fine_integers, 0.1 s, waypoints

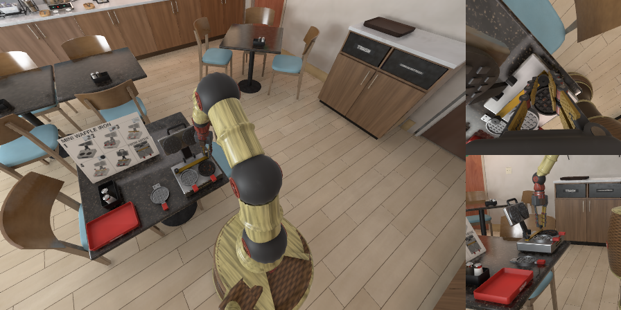R 589 -204 876, 1 0 -100, -81 -59 -1, 25. Camera 32 136 1732, 41 -42 -81, -71 -70 0
58893,-20430,87563,-27976,14143,-202,2453

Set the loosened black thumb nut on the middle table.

59493,-16151,90285,-23558,20642,-90,1686
